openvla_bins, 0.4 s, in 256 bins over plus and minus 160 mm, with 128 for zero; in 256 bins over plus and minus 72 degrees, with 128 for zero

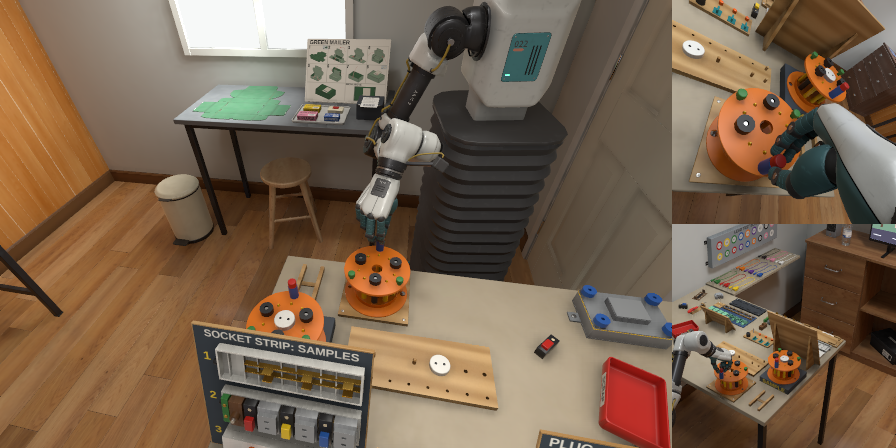R 104 26 803, 3 76 65, -53 57 -63, 11, tips 15 33 125, 24 58 126, 6 59 125, -10 40 66, -21 39 60. Base. Camera 685, -4 -76 -65

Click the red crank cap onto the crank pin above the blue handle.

128 126 126 128 128 128 0 128 136 126 128 125 127 128 128 127 128 128 126 128 128 126 128 128 128
